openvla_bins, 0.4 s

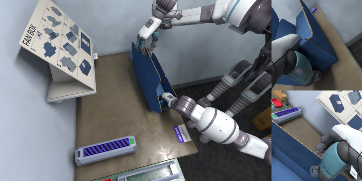R 68 -227 791, 6 58 81, -87 42 -24, 28, tips 21 34 153, 30 83 155, 6 82 155. L 184 109 952, -21 57 79, 32 81 -50, 8, tips 21 -48 152, 30 -76 152, 6 -78 152. Base. Camera 846, -3 -61 -79

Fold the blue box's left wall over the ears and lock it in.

146 116 128 110 79 83 35 128 134 128 128 128 128 128 120 128 128 128 128 128 128 128 0 128 128 128 128 128 128 128 128 128 128 128 128
